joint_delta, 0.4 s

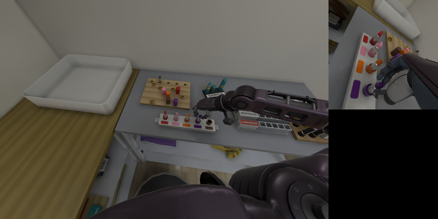R joints 93 91 -112 131 78 -39 -1, 360 -253 70, 0 0 -100, 74 67 0, 16, tips 12 25 104, 20 54 105, 5 54 105, -8 34 55, -18 33 49. Torso joints 617. Head -14 54. Camera 120 -21 528, 56 -14 -81, -25 -97 0

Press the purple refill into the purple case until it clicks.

R499504500503500500498489t500504500i500492500m500493500r500500501l501500501
